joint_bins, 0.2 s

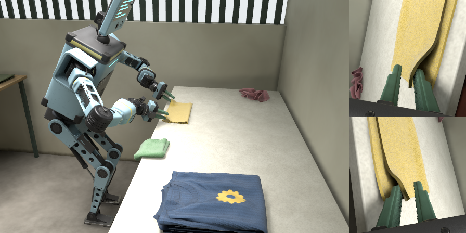R joints 83 52 -92 132 -11 -53 3, 485 -108 841, 79 45 -41, 46 0 89, 20. L joints 71 55 -77 134 -8 -59 -6, 491 154 841, 85 -30 -44, -46 1 -89, 20. Torso joints 383. Base. Camera 722 -1649 1540, -11 90 -41, 99 12 0

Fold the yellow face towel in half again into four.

126 134 128 133 125 129 129 46 125 133 128 133 125 128 129 46 128 128 128 128
